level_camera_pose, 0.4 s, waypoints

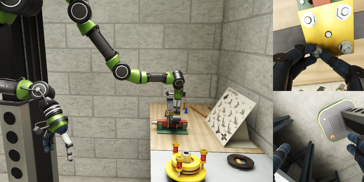R -291 418 755, -1 100 1, -83 -1 56, 103, tips 0 -61 145, 12 59 147, -12 59 147. L 271 454 1359, -1 100 -5, 35 5 93, 6, tips 0 11 144, 12 -13 147, -12 -10 146. Base. Camera 1435, 0 23 97, 100 -1 0
R427604439499600501417499556103t500500500i500500500m500500500 L568613590499600495535505593006t500500500i500500500m500500500 B500500500

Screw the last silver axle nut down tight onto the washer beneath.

Ri500500499m500500499 L568614590498600497561503579000t500466477i500532482m500528484
